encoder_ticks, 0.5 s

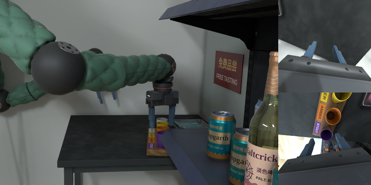R joints 50 39 -65 93 -121 88 -55, 795 -211 911, 2 0 -100, 98 22 2, 70. L joints 6 11 -9 117 11 -102 99, 669 224 917, 30 -4 -95, -95 9 -30, 53. Torso joints 876. Base. Camera 415 -1288 1228, 26 95 -18, 97 -26 3
2617,2489,1310,3101,671,3049,1418,70,2115,2176,1944,3376,2178,885,3169,53,876,0,0,2048

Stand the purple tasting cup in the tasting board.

2573,2565,1308,3319,575,3057,1549,70,2116,2176,1944,3375,2179,885,3169,53,876,0,0,2048
